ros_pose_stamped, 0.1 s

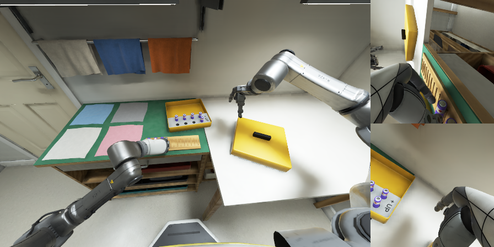R 613 -285 177, 0 0 -100, 100 0 0, 74, tips 9 -10 133, 17 112 134, 7 47 80, -11 44 71. L 511 92 34, 73 3 -68, -1 100 3, 11, tips 15 -32 134, 16 -70 136, 7 -47 80, -11 -44 71. Base. Head -4 45. Camera 136 -6 563, 70 -4 -71, -6 -100 0
right_pose: {position: {x: 0.6125, y: -0.2845, z: 0.1769}, orientation: {x: -0.707, y: -0.707, z: 0.000, w: 0.001}}
right_gripper: {position: 0.0737}
right_thumb: {thumb_x: 0.0087, thumb_y: -0.0101, thumb_z: 0.1330}
right_index: {index_x: 0.0166, index_y: 0.1123, index_z: 0.1339}
right_middle: {middle_x: 0.0066, middle_y: 0.0472, middle_z: 0.0805}
right_ring: {ring_x: -0.0108, ring_y: 0.0437, ring_z: 0.0714}
left_pose: {position: {x: 0.5108, y: 0.0922, z: 0.0341}, orientation: {x: 0.003, y: 0.917, z: 0.016, w: 0.399}}
left_gripper: {position: 0.0108}
left_thumb: {thumb_x: 0.0155, thumb_y: -0.0317, thumb_z: 0.1342}
left_index: {index_x: 0.0160, index_y: -0.0705, index_z: 0.1358}
left_middle: {middle_x: 0.0072, middle_y: -0.0469, middle_z: 0.0803}
left_ring: {ring_x: -0.0110, ring_y: -0.0437, ring_z: 0.0714}
base: {forward: 0.0000, left: 0.0000, turn_left: 0.000}
head: {pan: -0.064, tilt: 0.790}

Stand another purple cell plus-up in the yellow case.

right_pose: {position: {x: 0.6123, y: -0.2844, z: 0.1771}, orientation: {x: -0.707, y: -0.707, z: 0.000, w: 0.000}}
right_gripper: {position: 0.0735}
right_thumb: {thumb_x: 0.0088, thumb_y: -0.0099, thumb_z: 0.1331}
right_index: {index_x: 0.0166, index_y: 0.1123, index_z: 0.1338}
right_middle: {middle_x: 0.0062, middle_y: 0.0469, middle_z: 0.0806}
right_ring: {ring_x: -0.0109, ring_y: 0.0433, ring_z: 0.0718}
left_pose: {position: {x: 0.5119, y: 0.0918, z: 0.0261}, orientation: {x: 0.003, y: 0.917, z: 0.016, w: 0.399}}
left_gripper: {position: 0.0104}
left_thumb: {thumb_x: 0.0158, thumb_y: -0.0316, thumb_z: 0.1342}
left_index: {index_x: 0.0159, index_y: -0.0701, index_z: 0.1357}
left_middle: {middle_x: 0.0071, middle_y: -0.0469, middle_z: 0.0805}
left_ring: {ring_x: -0.0110, ring_y: -0.0437, ring_z: 0.0715}
